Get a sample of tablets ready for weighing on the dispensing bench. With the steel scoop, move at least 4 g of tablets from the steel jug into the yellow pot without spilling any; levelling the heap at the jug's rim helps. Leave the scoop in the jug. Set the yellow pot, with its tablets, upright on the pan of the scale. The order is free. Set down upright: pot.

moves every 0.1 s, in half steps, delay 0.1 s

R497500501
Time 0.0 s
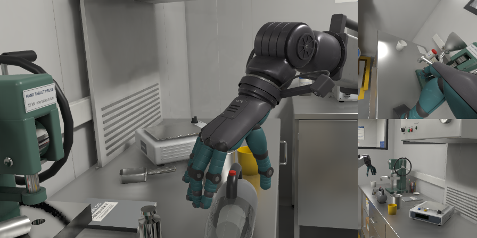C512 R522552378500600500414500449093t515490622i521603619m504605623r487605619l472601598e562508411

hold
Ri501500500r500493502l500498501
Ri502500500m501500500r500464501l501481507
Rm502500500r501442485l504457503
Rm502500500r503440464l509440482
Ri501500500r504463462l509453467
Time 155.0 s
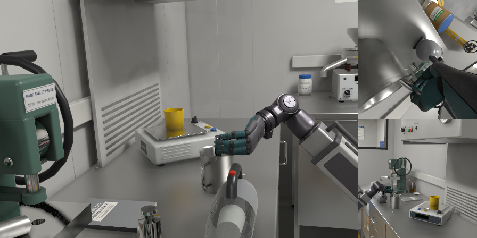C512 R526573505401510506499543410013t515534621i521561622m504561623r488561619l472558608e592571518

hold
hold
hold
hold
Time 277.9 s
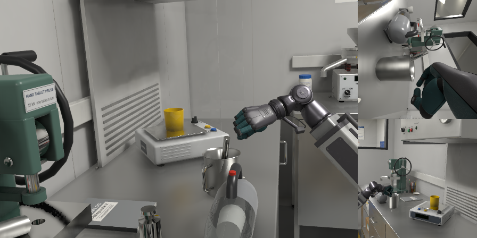C512 R542576531428563528446472421000t517539603i519557604m506536587r492531578l481532570e605567530

R497488472522474514500
R495488472524474515500
R496490470524474515500
R497492468524474515500
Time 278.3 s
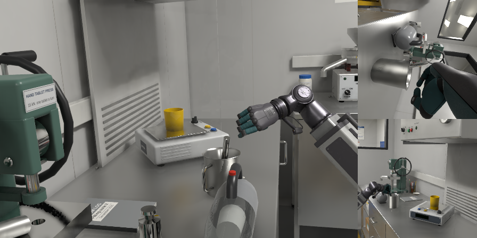C512 R541573526418551524462481410000t517539603i519557604m506536587r492531578l481532570e605567529

R498494466524474515500
R496496465526476516500
R496496465527476514500
R498496466525474513500
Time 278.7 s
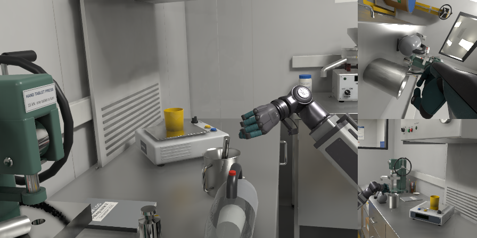C512 R540571518408536515483497401000t517539603i519557604m506536587r492531578l481532570e604568527

R498498464525474513500
R497500462527476514500
R497500462527476514500
R497502462527478514500
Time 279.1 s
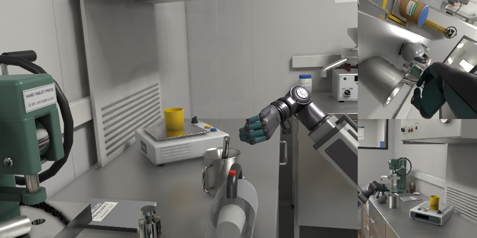C512 R540570510403524503501516401000t517539603i519557604m506536587r492531578l481532570e602567525

R496504463527478514500
R491512470523482512500
R487518479517488510500
R490514489
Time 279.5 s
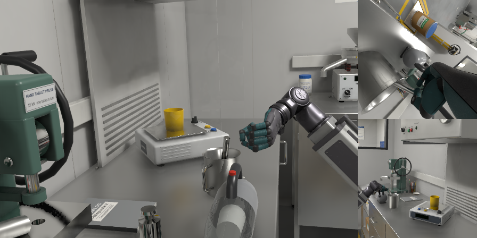C512 R539571502401515492513535407000t517539603i519557604m506536587r492531578l481532570e600568521

R495504496502498501500
R498500499
hold
hold
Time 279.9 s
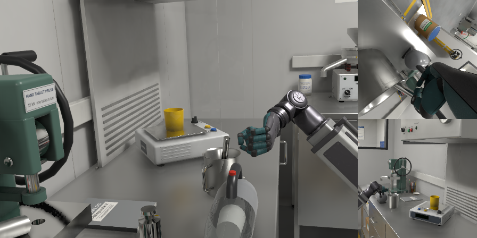C512 R538572501401513490514538409000t517539603i519557604m506536587r492531578l481532570e599569521

Rt500499501i499502502
Rt501492508i498511511m499503509r499501505l501501502
Rt501474517i497528516m498521526r498511525l499505514
Rt499461516i500538512m498552534r495540542l494523530
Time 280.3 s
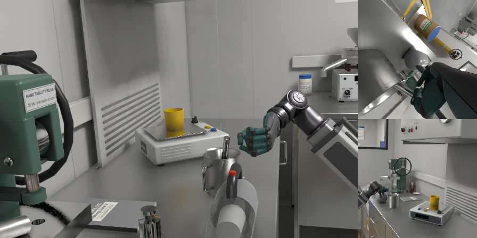C512 R538572501401513490514538409000t517536606i518560608m506537589r491531579l482532571e599569521

Rt500464510i501532504m499560525r493564534l489551530
Rt500478502i504518499m500541509r498555516l491561513
Rt498489499m500519500r501536499l496544498
Rt497495499i503503499m500509499r502515497l501517495
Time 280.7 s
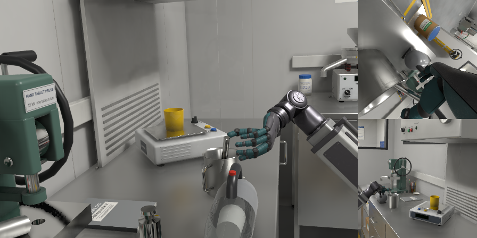C512 R538572501401513490514538409088t518495623i519600620m504596624r485590623l472580606e599569521

Rr501508498l501507496
Rt499503500i500500501m500499499r501500499l500499500
Rt500507500i500496502m500493500r501495500l500497502
Rt500510500i500493502m500490500r500491500l500494503
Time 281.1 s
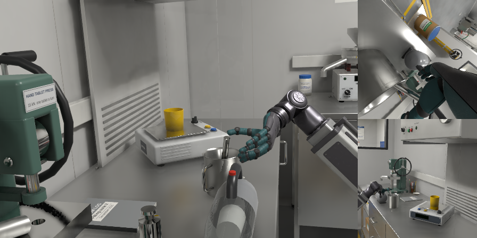C512 R538572501401513490514538409093t515491622i521603619m504603623r487605620l472599599e599569521

Rt500510500i500491502m500489500r500490500
Rt500510500i500491502m500489500r500490499l500495502
Rt500511500m500489500r500490499l500495502
Rt500509500i500493501m500495500r500491500l500495502
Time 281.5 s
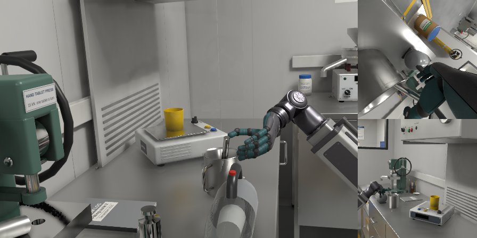C512 R538572501401513490514538409076t515502622i521595621m504592623r487594620l472593602e599569521

Ri500491501m500496500r500496500l500495502
Rt500498500m500499500r500497500l500495502
Rt500494500i500497500m500499500l500503499
Rt500498500i500499500l500501500
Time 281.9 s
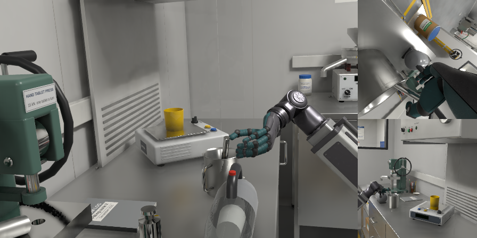C512 R538572501401513490514538409057t515512622i521585623m504583623r488585619l472587605e599569521

Rt500503500l501498501
hold
Rt500504500i500497500m500498500
R496500498t500508499i500493500m500496499r500493500l500493502
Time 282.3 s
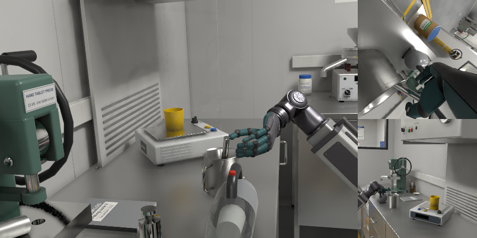C512 R538572501401513490514538409057t515511622i521583623m504583623r488583619l472585606e599569521

R486504498t500502500i500498500m500497500r500497500l500498501
R475506498t500503500i500497500m500495500r500495500l500496501
R479506497i500497500m500496500r500496500l500497501
R492502499t500502500m500496500
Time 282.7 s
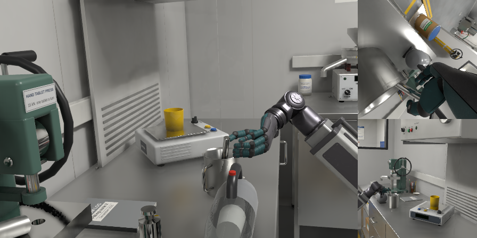C512 R536573501401513490514538409049t515515622i521578623m504579623r488579619l472581607e597569521

Rt500503500
Rt500499500m500501500
Rt500504499i500497500m500499500
Rt500501500i500499500m500499500
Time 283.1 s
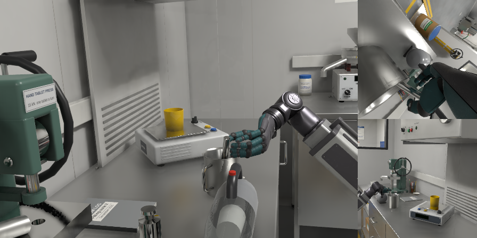C512 R535573501401513490514538409043t515518622i521575623m504576623r488575619l472578607e596569521

Rt500503500i500499500m500499500
Rt499501500i500501500
Ri500501500
hold
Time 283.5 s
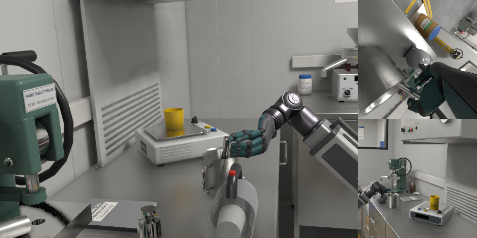C512 R535573501401513490514538409039t515520622i521574623m504575623r488575619l472578607e596569521

hold
hold
hold
hold
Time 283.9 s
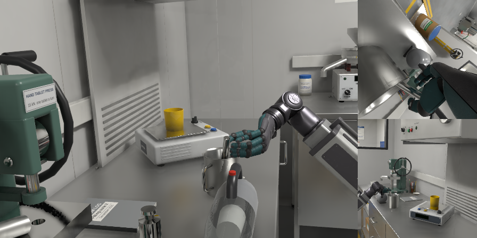C512 R535573501401513490514538409040t515520622i521575623m504575623r488575619l472578607e596569521

hold
hold
hold
hold
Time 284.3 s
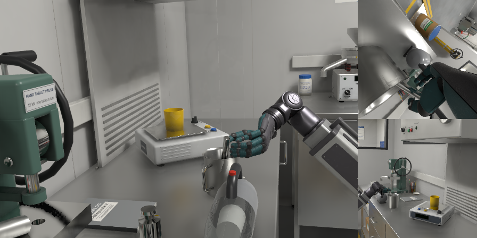C512 R535573501401513490514538409040t515520622i521575623m504575623r488575619l472578607e596569521

hold
R492504499t500503500i500496500m500497500r500497500l500496501
R483506499i500497500m500499500r500494500l500494501
R480506500t501510498i500494499m500497499r500494500l500494500
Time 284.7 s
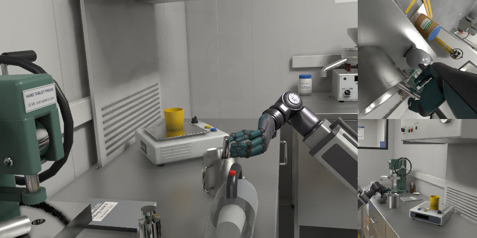C512 R534573501401513490514538409038t515521622i521574623m504574623r488575619l472577607e596570521

R482506501t500501500i500497500m500498500r500499500l500498500
R489504500t500502501i500497500m500496500r500498500l500499500
Rr500499500
Rt500506499i500497500m500499500
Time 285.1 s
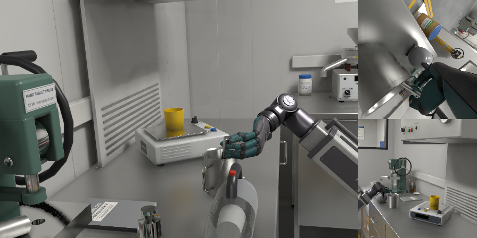C512 R531575501401513490514538409030t515525621i521569623m504571622r488570619l472571608e593570521

Rt501513496i500493499m500497499r500495500l500495500
Rt500502500i500498500m500498500r500497500l500498500
Rt500501502i500497500m500495501r500495500l500496500
Rt500494502i500502501m500493501r500495500l500495500
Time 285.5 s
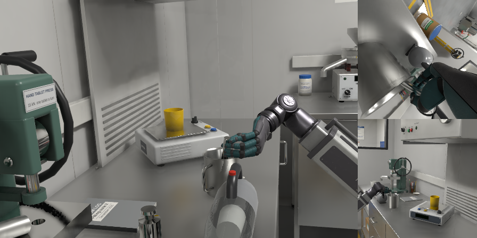C512 R531575501401513490514538409018t515533620i521564623m504568622r488566619l472568608e593570521

Rt500501500i500499500m500498500
Rt501512496i500492498m500498498r500496500l501495500
Rt502522492i499487497m500497498r500497500
Rt502523490i499487496m500495498r500496499
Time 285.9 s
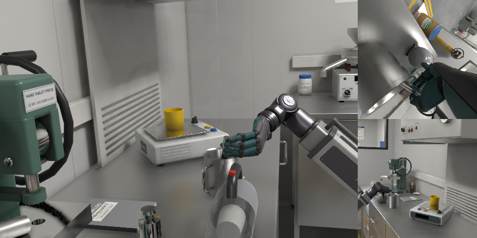C512 R531575501401513490514538409016t515532621i521562623m504563622r487562620l472563608e593570521

Rt502521491r501494498l500499500
hold
hold
Ri500488497m500497499
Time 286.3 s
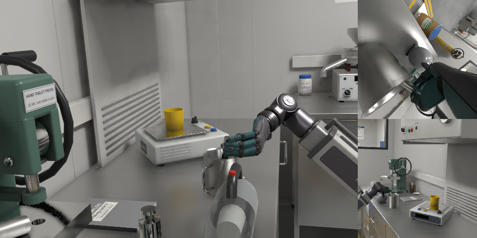C512 R531575501401513490514538409012t515534621i521561622m504562622r488561620l473561608e593570521

hold
hold
hold
R499490493507494499500
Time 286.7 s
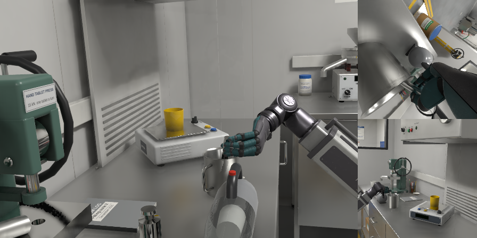C512 R531575501401513490514538409013t515534621i521561623m504562622r488561620l472561608e593570521

R502480490513488499500
R507474490515482500500
R511474490516478503500
R514478489519476506500
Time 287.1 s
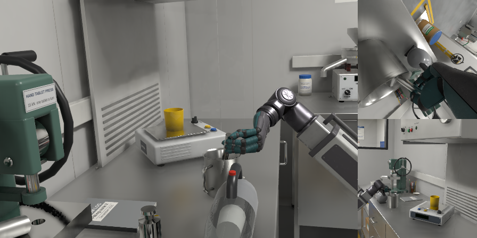C512 R532571499402514484521545413012t516535621i521562623m504562622r488560619l472561608e591565521

R516482488521476507500
R515490485521480507500
R513492486518484508500i499486496r500497499
R508484492509488504500
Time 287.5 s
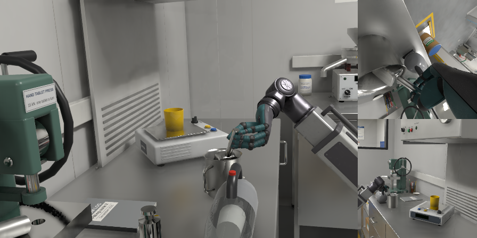C512 R536567496406513470532558425012t517535621i521562623m504562622r488559619l472561608e590559522

R504472502496492498500
R499464508486494492500
R494458515479496488500t499519493i500484496
R488456517475498487500
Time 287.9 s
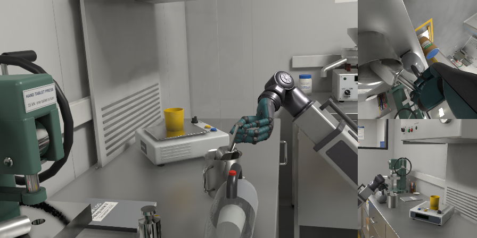C512 R537562496408513463537558427012t517536621i521563623m504562622r488559619l472561608e589554524

R486456518473500486500
R485458520471504487500
R484462521469506486500t499521491i499487497
R483468523469506486500
